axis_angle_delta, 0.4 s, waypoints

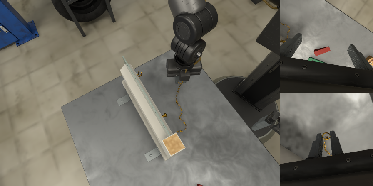R 410 -280 46, 2 2 -100, -74 67 0, 19. L 456 38 228, 0 0 -100, 0 100 0, 110. Camera 686 -121 691, -19 -34 -92, -71 69 -11

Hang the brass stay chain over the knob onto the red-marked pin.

right position: 9.0 6.6 12.0; rotation: 0.58 -0.70 -0.41 25.1; gripper: 1.5
left position: -0.1 0.0 0.0; rotation: -0.42 -0.91 0.08 0.1
